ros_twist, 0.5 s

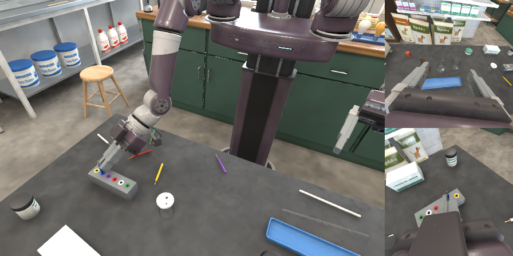R 686 -262 64, 74 -33 -58, -41 -91 0, 5. L 560 294 249, 85 -17 -49, -22 -98 -4, 94. Camera 941 133 542, -68 -34 -65, -46 89 1

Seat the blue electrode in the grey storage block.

right_twist: {linear: {x: 0.002, y: 0.000, z: -0.005}, angular: {x: 0.00, y: 0.00, z: 0.00}}
right_gripper: {position: 0.020}
left_twist: {linear: {x: 0.000, y: 0.000, z: 0.000}, angular: {x: 0.00, y: 0.00, z: 0.00}}
left_gripper: {position: 0.094}
